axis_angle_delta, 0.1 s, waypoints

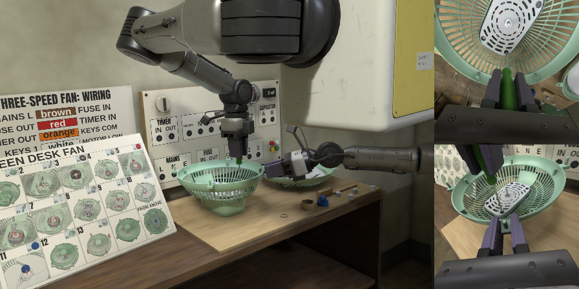R 405 -156 133, 74 62 -26, 65 -76 0, 16. L 461 -87 193, 0 0 -100, 30 -95 0, 21. Base. Camera -314 591 431, 77 -60 -20, -62 -78 -6

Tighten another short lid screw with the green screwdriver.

right position: 0.0 0.0 0.0; rotation: -0.96 0.09 0.26 0.8; gripper: 0.9
left position: -0.1 -0.1 -0.2; rotation: 0.00 0.00 -1.00 31.5; gripper: 1.3
